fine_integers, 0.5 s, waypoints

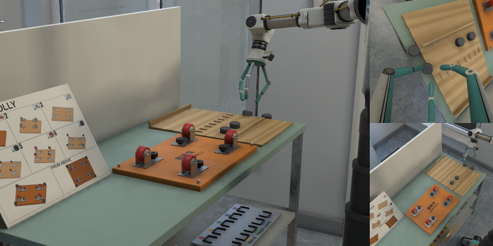R 455 -665 78, 11 39 -91, 93 29 23, 54, tips 0 -33 199, 29 17 199, -29 17 200. Base. Camera 143 1662 636, 23 -93 -27, -97 -24 0
45484,-66535,7811,-16923,-24064,-5893,5404,0,-3326,19935,2891,1667,19949,-2908,1690,19969,0,0,0

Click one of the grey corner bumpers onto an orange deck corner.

45356,-67082,4890,-17012,-24028,-5807,5396,0,-3347,19938,2917,1691,19942,-2911,1701,19963,5,6,1
